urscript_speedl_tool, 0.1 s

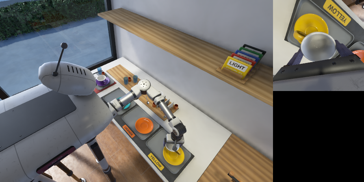R 264 994 416, -1 100 0, -100 -1 6, 101. Base. Camera 1123, 1 72 69, 100 -1 0

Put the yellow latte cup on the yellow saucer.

speedl(in_tool([0.000, 0.000, 0.000, 0.00, 0.00, 0.00]), a=5)
rq_move(44)
set_base([-0.017, -0.092, 0.00])
